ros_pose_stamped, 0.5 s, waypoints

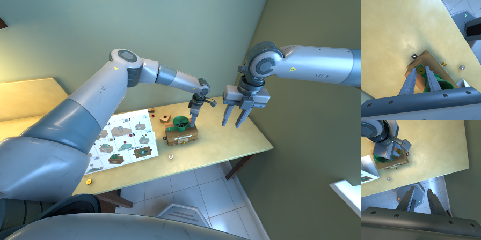R 488 -141 321, 0 0 -100, 0 -100 0, 44. L 639 20 117, -4 8 -100, -98 16 6, 31. Base. Camera 134 12 711, 65 11 -75, 17 -99 0
right_pose: {position: {x: 0.4882, y: -0.1406, z: 0.3209}, orientation: {x: -1.000, y: 0.001, z: -0.002, w: 0.001}}
right_gripper: {position: 0.0439}
left_pose: {position: {x: 0.6390, y: 0.0200, z: 0.1167}, orientation: {x: -0.645, y: 0.763, z: 0.046, w: 0.010}}
left_gripper: {position: 0.0313}
base: {forward: 0.0000, left: 0.0000, turn_left: 0.000}

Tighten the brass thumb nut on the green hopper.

right_pose: {position: {x: 0.4883, y: -0.1407, z: 0.3209}, orientation: {x: -1.000, y: 0.001, z: -0.002, w: 0.001}}
left_pose: {position: {x: 0.6390, y: 0.0199, z: 0.1166}, orientation: {x: -0.277, y: 0.960, z: 0.049, w: -0.010}}
left_gripper: {position: 0.0003}
